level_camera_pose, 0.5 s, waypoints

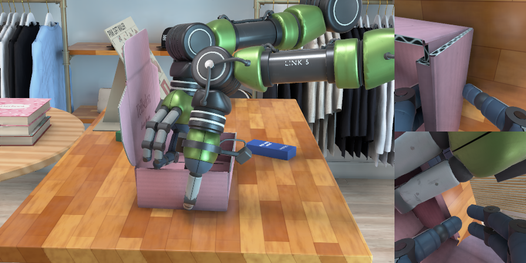R -70 331 998, -33 60 -72, -24 -80 -55, 6, tips 0 -7 141, 12 16 147, -12 16 146. L -13 401 990, -18 93 32, -11 31 -95, 6, tips 0 10 144, 12 -12 146, -12 -14 144. Base. Camera 422, 0 27 96, 100 0 0
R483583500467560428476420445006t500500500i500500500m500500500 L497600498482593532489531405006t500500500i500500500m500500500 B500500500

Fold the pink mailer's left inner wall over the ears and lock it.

R483576500468562428475421444048t500458508i500499500 L496600497483593532490531406000t500495498i500508496m500502499
